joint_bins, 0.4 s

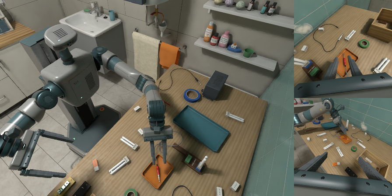R joints 30 83 20 123 -71 85 8, 466 -412 238, 62 43 -65, 57 -82 -1, 128. L joints 86 -7 -52 58 -118 82 3, 780 -197 110, 35 -47 -81, -80 -60 0, 39. Torso joints 460. Base. Camera 869 -460 884, -33 56 -76, 86 50 0

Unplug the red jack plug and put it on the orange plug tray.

128 128 128 128 128 128 128 255 142 130 133 128 136 140 130 79 128 128 128 128
